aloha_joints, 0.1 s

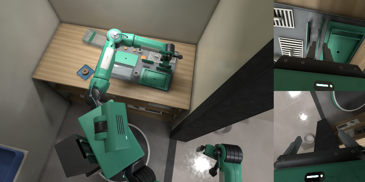R joints 139 67 -115 121 -64 99 -160, 433 -335 1092, 0 0 -100, -53 85 0, 110. L joints 104 47 -113 89 -80 77 -9, 646 312 885, 1 0 -100, -75 -66 -1, 20. Torso joints 551. Base. Camera 111 -166 2014, 19 34 -92, 85 -52 -1
[1.814, 0.812, -1.979, 1.558, -1.404, 1.339, -0.155, 0.18, 2.420, 1.162, -2.005, 2.104, -1.116, 1.720, -2.801, 1.00, 0.551, 0.000, 0.000, 0.000]

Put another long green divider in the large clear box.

[1.806, 0.809, -1.980, 1.553, -1.406, 1.334, -0.157, 0.18, 2.420, 1.162, -2.005, 2.104, -1.116, 1.720, -2.801, 1.00, 0.551, 0.000, 0.000, 0.000]
